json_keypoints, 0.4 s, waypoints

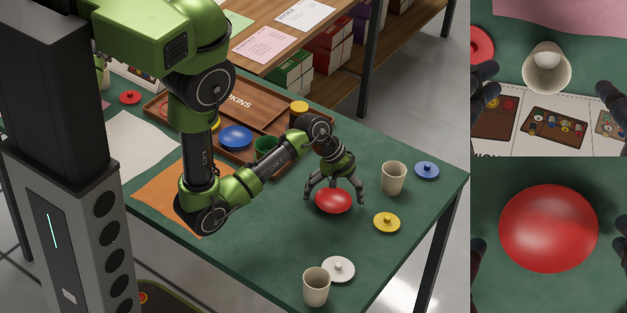R 437 -368 809, 0 0 -100, -46 89 0, 125, tips 0 -71 145, 12 70 146, -12 71 146. L 428 507 907, 1 0 -100, -7 100 0, 92, tips 0 55 146, 12 -55 147, -12 -55 147. Base. Camera -771 -979 2168, 58 45 -67, 61 -79 -1
{"right": {"points": [436.8, -368.9, 929.4, 469.9, -432.7, 809.1, 403.8, -304.2, 809.6], "thumb": [0.0, -71.2, 144.9], "index": [11.5, 70.1, 146.3], "middle": [-11.5, 70.7, 146.1]}, "left": {"points": [426.8, 507.6, 1026.9, 423.5, 563.5, 906.7, 431.7, 451.3, 907.0], "thumb": [0.0, 55.1, 145.5], "index": [11.5, -54.5, 146.7], "middle": [-11.5, -54.5, 146.7]}, "base": [0.0, 0.0, 0.000]}

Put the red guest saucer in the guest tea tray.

{"right": {"points": [437.2, -368.7, 919.9, 470.0, -431.3, 799.7, 405.1, -305.2, 800.0], "thumb": [0.0, -66.2, 144.9], "index": [11.5, 65.6, 146.3], "middle": [-11.5, 65.6, 146.1]}, "left": {"points": [426.8, 507.8, 1026.7, 423.5, 563.8, 906.6, 431.7, 451.5, 906.9], "thumb": [0.0, 55.4, 145.5], "index": [11.5, -54.8, 146.3], "middle": [-11.5, -54.8, 146.3]}, "base": [0.2, 0.3, 0.000]}
